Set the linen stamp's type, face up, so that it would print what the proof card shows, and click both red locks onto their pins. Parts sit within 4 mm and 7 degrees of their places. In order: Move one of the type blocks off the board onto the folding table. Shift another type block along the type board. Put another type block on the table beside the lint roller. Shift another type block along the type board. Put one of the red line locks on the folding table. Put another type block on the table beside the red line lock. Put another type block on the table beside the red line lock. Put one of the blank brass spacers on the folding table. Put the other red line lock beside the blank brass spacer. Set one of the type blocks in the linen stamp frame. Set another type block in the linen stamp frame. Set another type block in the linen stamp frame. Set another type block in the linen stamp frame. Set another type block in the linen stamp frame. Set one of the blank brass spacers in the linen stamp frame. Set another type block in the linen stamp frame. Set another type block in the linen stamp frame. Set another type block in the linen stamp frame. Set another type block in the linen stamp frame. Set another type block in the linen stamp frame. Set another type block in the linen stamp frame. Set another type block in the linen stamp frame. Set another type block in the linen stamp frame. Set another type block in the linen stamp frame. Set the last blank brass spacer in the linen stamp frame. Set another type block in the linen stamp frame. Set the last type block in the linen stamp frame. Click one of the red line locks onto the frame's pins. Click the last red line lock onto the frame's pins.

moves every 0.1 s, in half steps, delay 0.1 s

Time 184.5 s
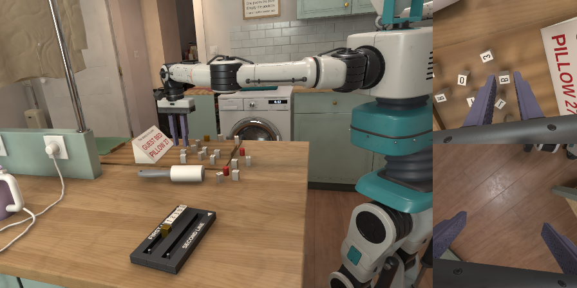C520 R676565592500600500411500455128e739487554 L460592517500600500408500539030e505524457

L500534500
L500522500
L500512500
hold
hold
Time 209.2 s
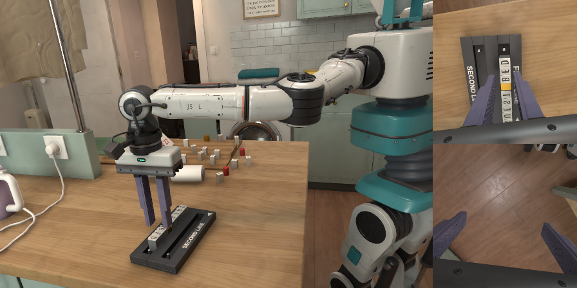C520 R676565592500600500411500455128e739487554 L462592395500600499404500527030e536530392

L553500614502460500500e525512484
L555500615502458500500e516510490
L555500617502458498500e502508500
L555502617502458498500e491506506
L556502619502456498500e482506512
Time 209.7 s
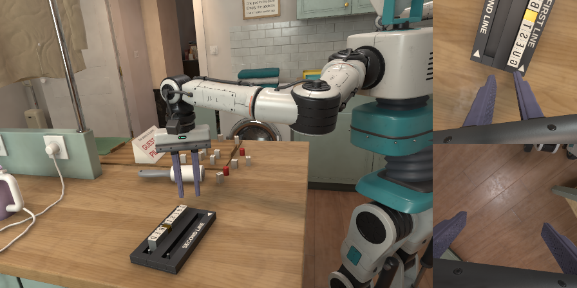C520 R676565592500600500411500455128e739487554 L477592426499600499401499489030e542533388

L556500619502456500500e477504515
L553500615502458500500e466500524
L549498606503462497500e461498529
L545498595503466497500e462496531
L533498569502476498500
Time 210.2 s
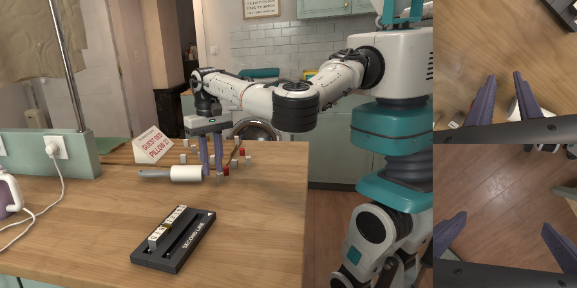C520 R676565592500600500411500455128e739487554 L491592456500600499412499452030e535533393

L519498541502486500500
L508498519502494500500
hold
hold
hold
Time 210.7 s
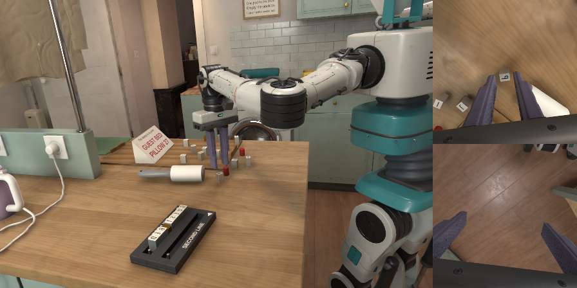C520 R676566592500600500411500455128e739487554 L495591464500600500417500444030e530532397

L500514500
L502530500500498500500
L502544500
L502548500
L500532500
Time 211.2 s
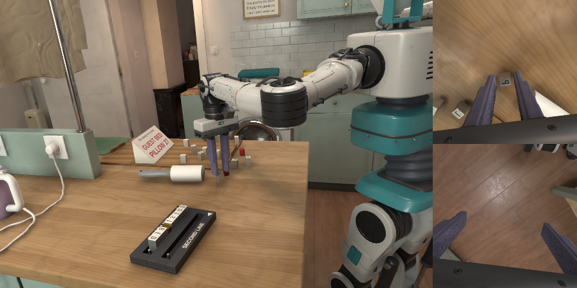C520 R676565592500600500411500455128e739487554 L496599464500600500417500444030e530532397

L500514500
L500506500
hold
hold
L500498500500500500470
hold
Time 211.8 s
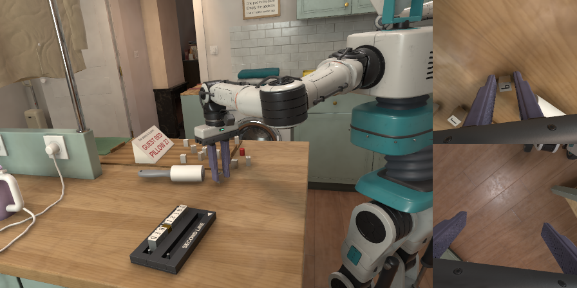C520 R676565592500600500411500455128e739487554 L495602464500600500417500444030e530532397

hold
hold
hold
hold
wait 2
L500480500e500506500
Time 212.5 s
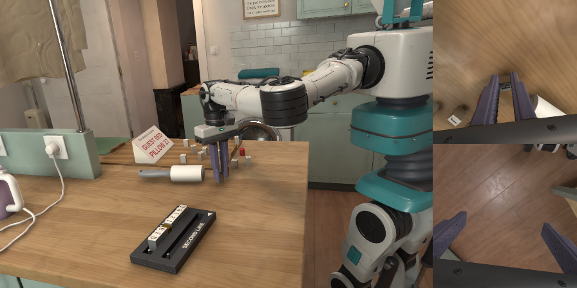C520 R676565592500600500411500455128e739487554 L495602464500600500417500444019e530532397

L500458498500502500500e502510500
L498440488500508500500
L492432473500514500500
L486456444500528498500
L479486419500544500500
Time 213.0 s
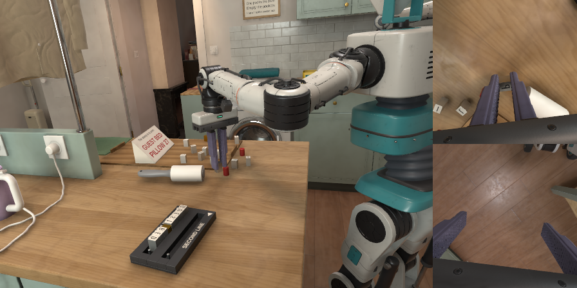C520 R676566592500600500411500455128e739487554 L495590461500600500414500448019e532533396

L472500396500556500500e553488460
L467500382498562500500e555488462
L466498380498564500500
L467500382498564502500
L469502390498560502500
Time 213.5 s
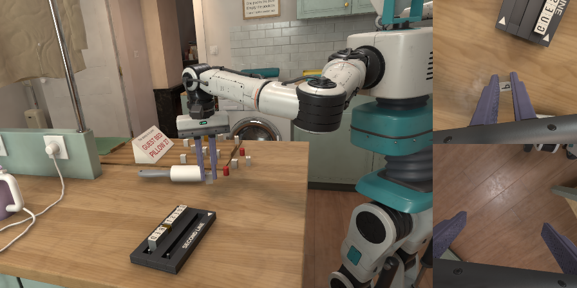C520 R676565592500600500411500455128e740487554 L487588433501600501400501497019e545532386

L473502403498552502500
L482510432498538500500e509506496
L487518460498524500500e504510499
L494516483e500504500
Le500502500
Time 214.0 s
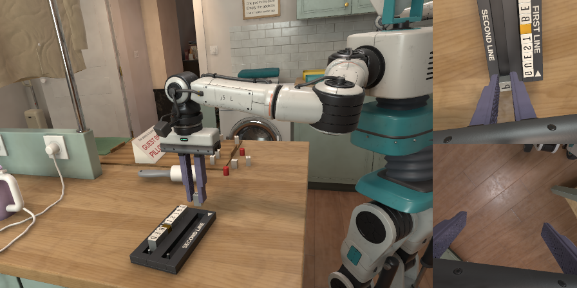C520 R676565592500600500411500455128e739487554 L480591410500600500408500539019e550532384

hold
hold
L500512500500502500500
L500524500
L500526500
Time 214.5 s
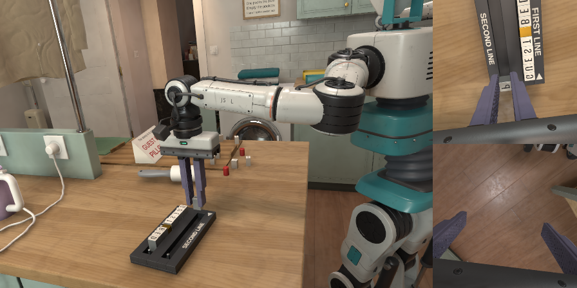C520 R676565592500600500411500455128e739487554 L481592410500600500408500539019e550532384

L500524500
L500522502
L503518503
L503514503
L500510502
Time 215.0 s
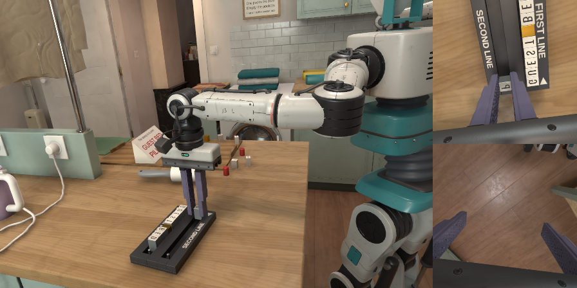C520 R676565592500600500411500455128e739487554 L481598410500600500408500540019e551534383

hold
L500500502502500500500
hold
hold
L500500502500500500511
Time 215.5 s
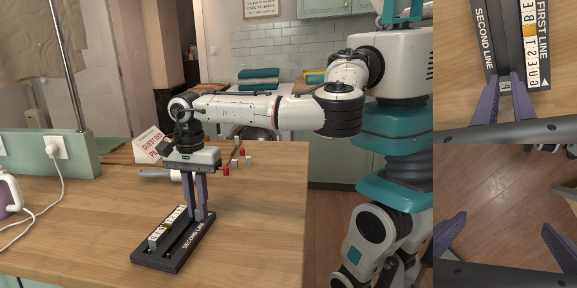C520 R676565592500600500411500455128e739487554 L481600410500600500408500539019e551534383

hold
hold
hold
hold
hold
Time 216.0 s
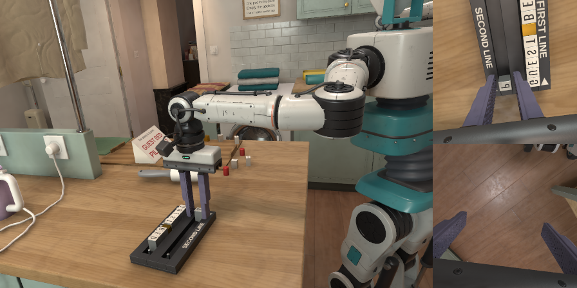C520 R676565592500600500411500455128e739487554 L481600411500600500408500539030e551534383

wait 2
L500478500
L500460502500502500500
L508464517500508500500
L516476537500516500500
L529488568500528500500
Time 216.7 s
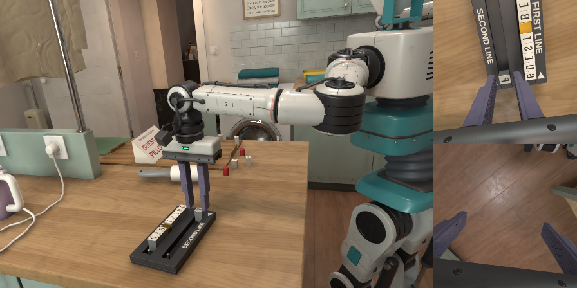C520 R676565592500600500411500455128e739487554 L482593413500600500410500543030e551532383

L540496594500540500500e491502504
L548500610500546498500e481506508
L552500618500550498500e465504518
L552500620502552500500e458500523
L552500620502552500500e447500532
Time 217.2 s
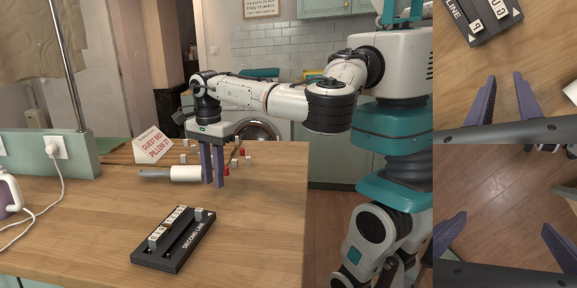C520 R676565592500600500411500455128e739487554 L493592437500600499431500572030e546532386

L552500622502552498500
L552502622502552498500
L552500620502552500500
L552500618502550500500
L548498610502546500500
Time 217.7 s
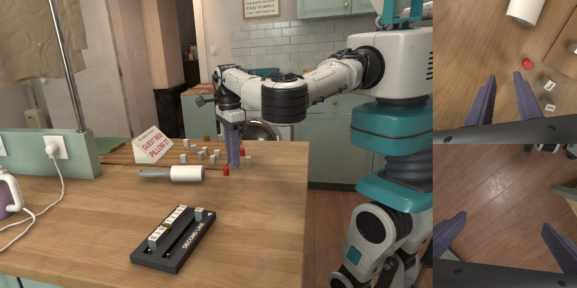C520 R676565592500600500411500455128e739487554 L507592470500600500474500597030e528530399

L543496597500540498500
L529496569502530498500
L517498541502518500500
L508498517
hold
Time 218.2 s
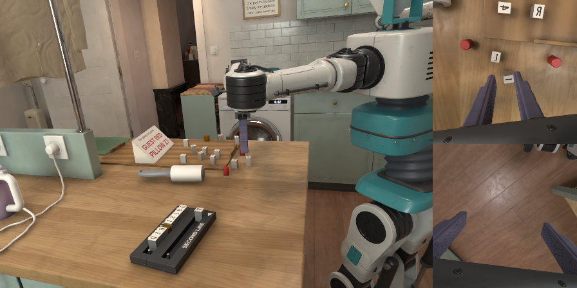C520 R676566593500600500411500455128e739487554 L517592493500600499507501600030e514527418

hold
L498500500
hold
L500508500
L502522502
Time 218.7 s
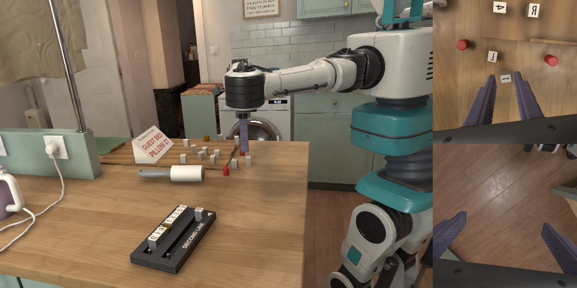C520 R676565592500600500411500455128e739487554 L517592494500600500507500600030e513527419

L504536501
L502546500
L500540500
L500524500
L500510500
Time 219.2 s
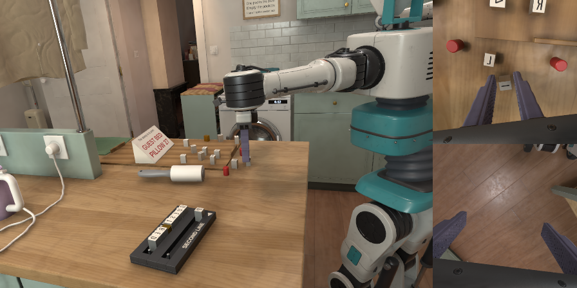C520 R676565592500600500411500455128e739487554 L518601494500600500507500600030e513527419

hold
hold
L500500500500500500470
hold
hold
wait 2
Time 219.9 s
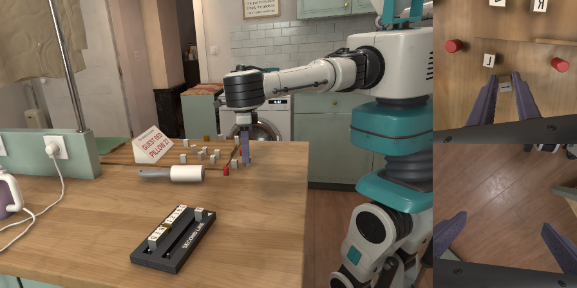C520 R676565592500600500411500455128e739487554 L518602494500600500507500600019e513527419

hold
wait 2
L500480500
L500458498
L495440487500494500500
L488432474500488500500
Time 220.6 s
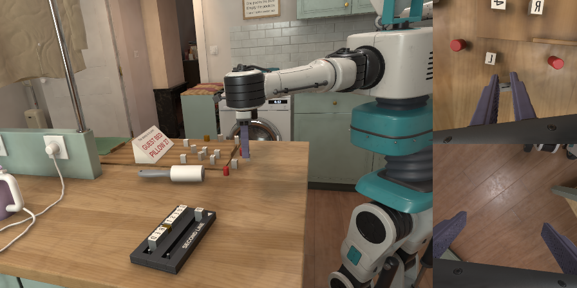C520 R676565592500600500411500455128e739487554 L518596493500600500506500600019e513527419

Re498500500 L477454448500480500500e529512453
L467486421500470500500e547518433
L459500402500460500500e564520417
L452500390498456500500e571516422
L449500386498454500500e573516431
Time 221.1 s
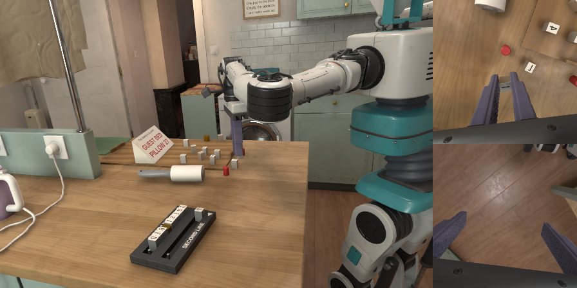C520 R676565592500600500411500455128e739487554 L509588474500600501479499598019e524530403

L449502386498454500500
L451502386498454500500
L452500388498454500500
L450500388498456500500e549480469
L449500386498456500500e540482477
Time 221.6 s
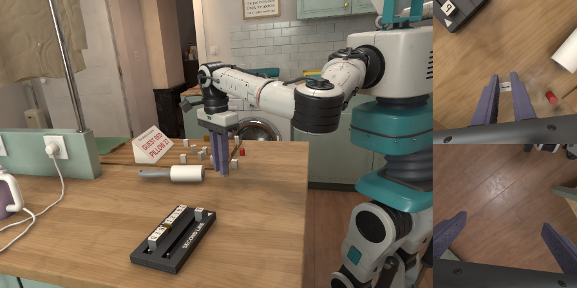C520 R676566592500600500411500455128e739487554 L495588443500600501439500579019e543533387

L449498386498454500500
L450500390498454502500
L454500399498458502500
L461500414498466500500
L473510438498476500500
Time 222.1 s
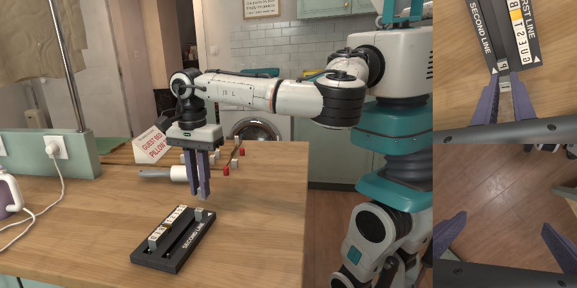C520 R676566592500600500411500455128e739487554 L482588413500600501412500548019e551529383

L482518465498486502500e500508500
L491514486498494502500e502512500
L497504497500498500500
hold
hold
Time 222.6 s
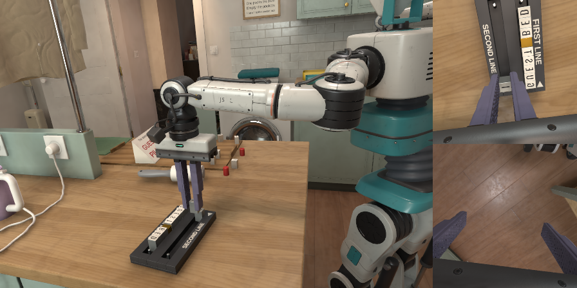C520 R676565592500600500411500455128e739487554 L479591406500600500408500539019e550530383

hold
hold
L500512502
L500526502
L500528500
L500524500
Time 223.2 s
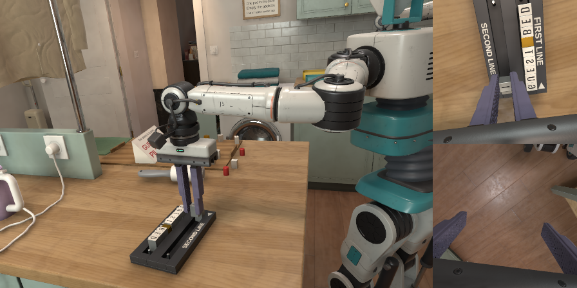C520 R676565592500600500411500455128e739487554 L479595406500600500408500540019e550531383

L500522502
L501518504
L501514504
L500510502
hold
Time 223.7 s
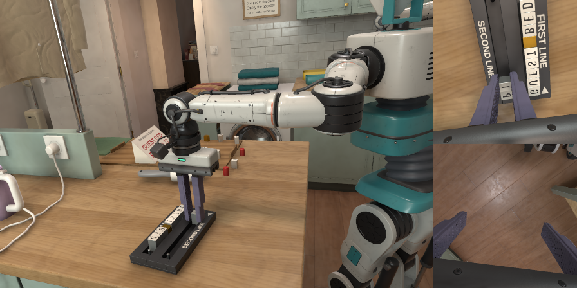C520 R676565592500600500411500455128e739487554 L479600406500600500408500539019e551532383

hold
L500500502500500500511
hold
hold
hold
hold
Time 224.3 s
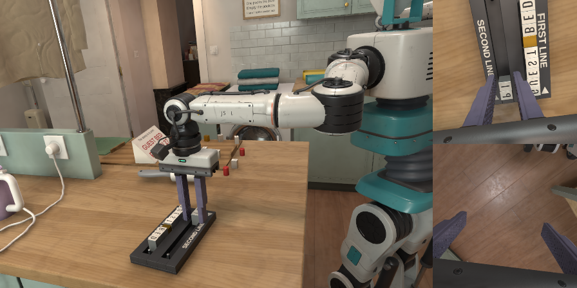C520 R676565592500600500411500455128e739487554 L479600407500600500408500539030e551532383

hold
L500480498
L500462502
L507464515
L511474534
L521486561e493504504
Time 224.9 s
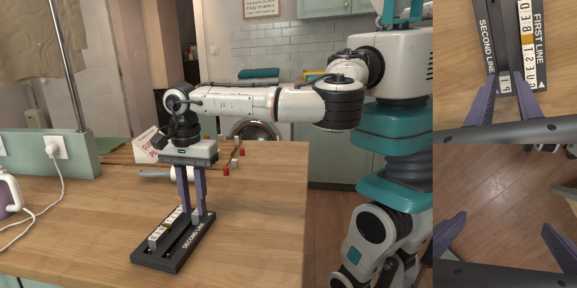C520 R676565592500600500411500455128e739487554 L480594408500600500408500539030e551530383

L529494588
L535500607
L539500616
L540500620e458502523
L540500620e452504526
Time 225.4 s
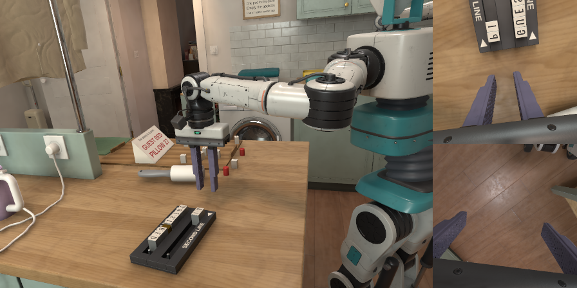C520 R676565592500600500411500455128e739487554 L489592436500600499408500539030e544531387

L540500620e441500539
L539500618e436496546
L539500618e432490555
L539500618e429492568
L535498609
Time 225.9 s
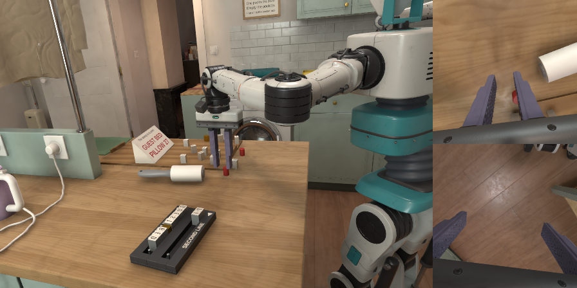C520 R676566592500600500411500455128e739487554 L500592468500600499408500539030e526529401

L532496595
L523498569
L513498542
L506498517
hold
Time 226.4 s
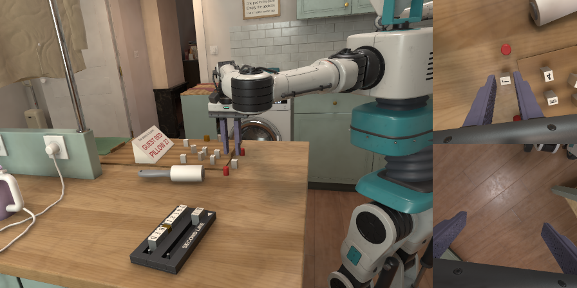C520 R676565593500600500411500455128e739487554 L507592488500600500408500539030e516528414

L500500500
hold
L500502500
L500514500
L502528500
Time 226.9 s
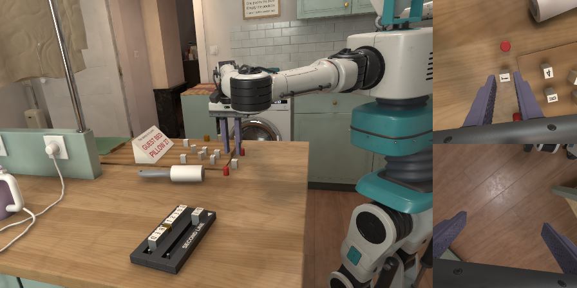C520 R676565592500600500411500455128e739487554 L507592488500600500408500539030e516528414

L502542500
L500546500
L500534500
L500516500
hold
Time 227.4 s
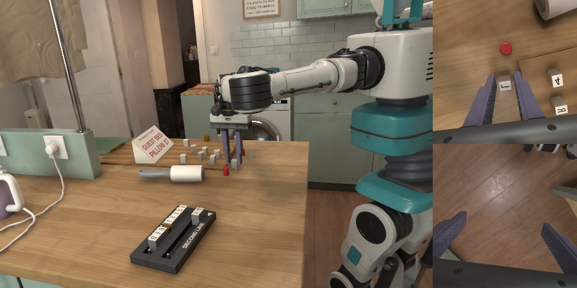C520 R676565592500600500411500455128e739487554 L507602488500600500408500539030e516527414

hold
L500500500500500500470
hold
hold
hold
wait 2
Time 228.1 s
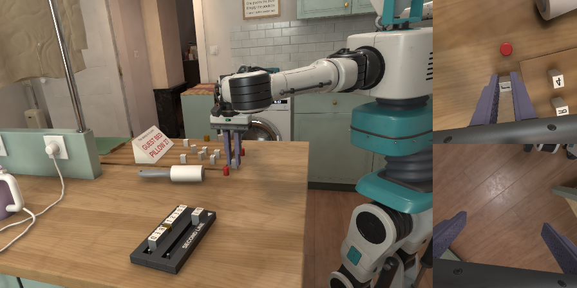C520 R676565592500600500411500455128e739487554 L507602488500600500408500539019e516527414

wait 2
L500478500
L500454498
L495438485
L489436466
L478458433e539514451
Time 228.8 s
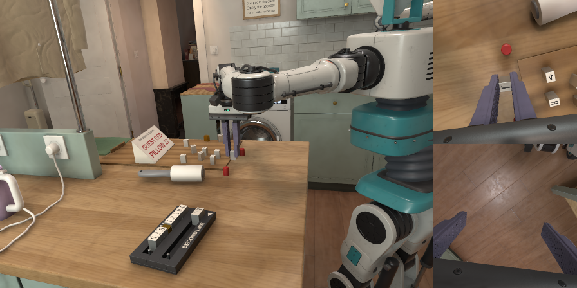C520 R676566593500600500411500455128e739487554 L506590485500600500408500539019e518527410

L468486405
L462500387
L458502378
L457500376
L457500374e564510454
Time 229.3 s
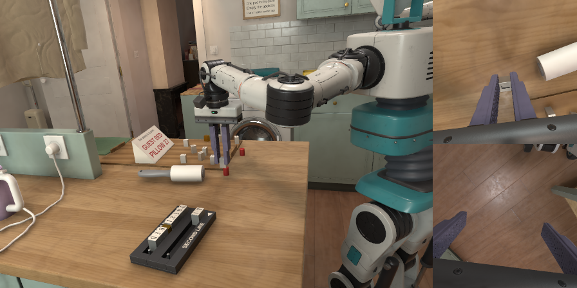C520 R676565592500600500411500455128e739487554 L496588458501600501408500539019e532531395

L457500374e558512463
L457500376
L457500376
L457500376
L459500384e520498490
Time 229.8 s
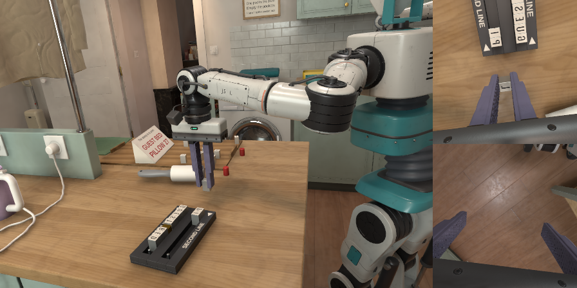C520 R676565592500600500411500455128e739487554 L485588423501600501408501539019e547532385

L464502397e507500496
L474508428e502502500
L483516457
L490514482
L495504497
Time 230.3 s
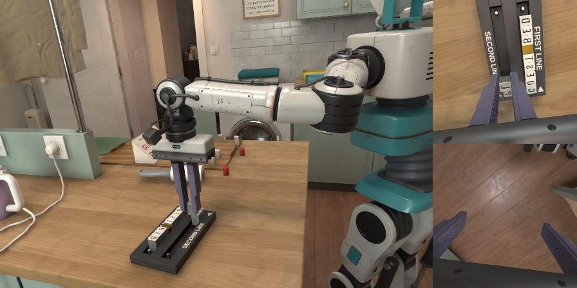C520 R676565592500600500411500455128e739487554 L478591402501600500408500539019e550532384

hold
hold
hold
hold
L500514502
L500526502
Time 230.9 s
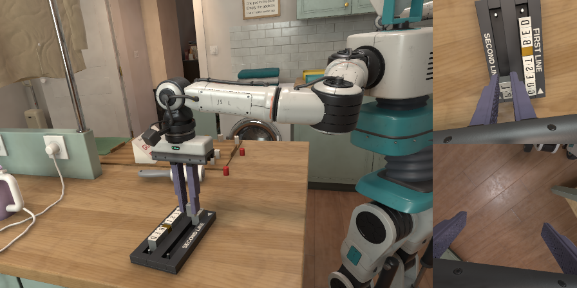C520 R676565592500600500411500455128e739487554 L477591402500600500408500539019e550532384

L500528502
L500524502
L502522502
L502518502
L500514502
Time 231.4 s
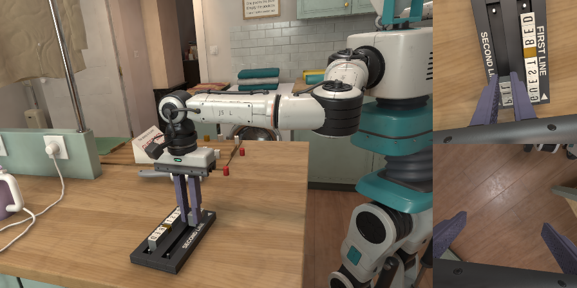C520 R676565592500600500411500455128e739487554 L478599403500600500408500539019e550534384

L500510502
hold
hold
L500500502502500500511
hold
L500500502500500500500
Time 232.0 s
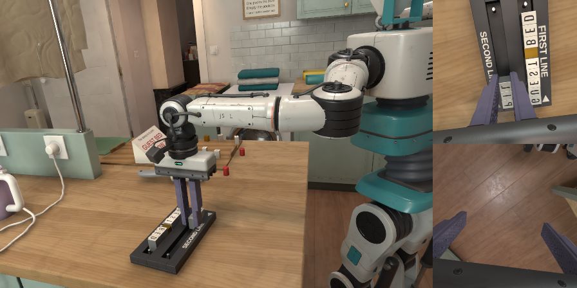C520 R676565592500600500411500455128e739487554 L478600403500600500408500539019e550534384

hold
hold
hold
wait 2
L500480500
L502462502
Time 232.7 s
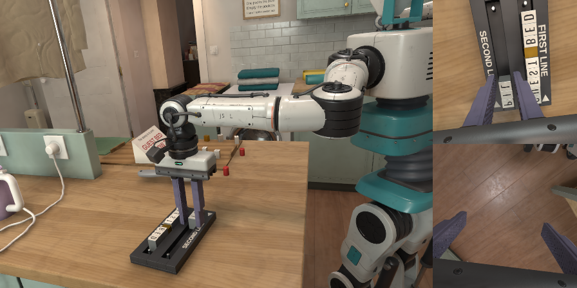C520 R676565592500600500411500455128e739487554 L478600403500600500408500539030e550534384

L511462514500494500500
L523474532500486500500e509502496
L541486559500476500500e513510495
L556496582500466500500
L566500600500458500500
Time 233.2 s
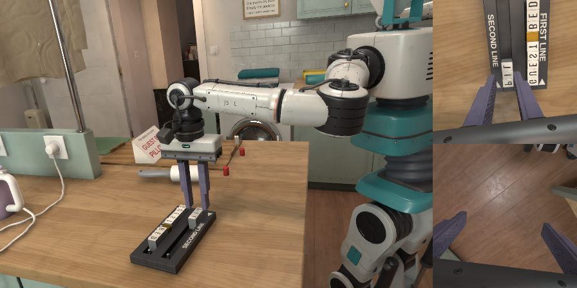C520 R676565592500600500411500455128e739487554 L483592410499600500404500530030e552533383

L568500610502454498500e498506500
L563502613502454498500e479506508
L555502615502452498500e463506516
L545500617502452498500e444500526
L533500618502454498500e428496538
